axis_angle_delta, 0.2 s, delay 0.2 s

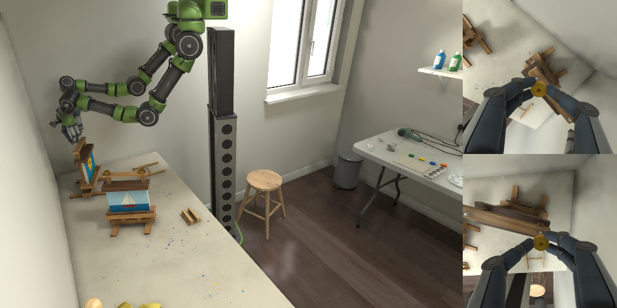R 662 -60 338, 0 0 -100, 30 -95 0, 16, tips 0 -17 145, 12 16 146, -12 16 146. L 674 86 337, 0 0 -100, 72 -70 0, 16, tips 0 17 145, 12 -15 146, -12 -16 146. Base. Camera 284 1533 955, -26 -84 -47, -96 28 1

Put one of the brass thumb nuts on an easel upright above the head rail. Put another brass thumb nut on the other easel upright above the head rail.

right position: -0.2 0.1 -2.4; gripper: 0.1; thumb: 0.0 0.8 -0.3; index: 0.0 -0.8 -0.3; middle: 0.0 -0.7 -0.2
left position: -0.4 0.1 -2.3; rotation: 0.89 0.45 -0.10 0.3; gripper: 0.1; thumb: 0.0 -0.8 -0.3; index: 0.0 0.7 -0.3; middle: 0.0 0.7 -0.3
base: 0.0 0.0 0.0
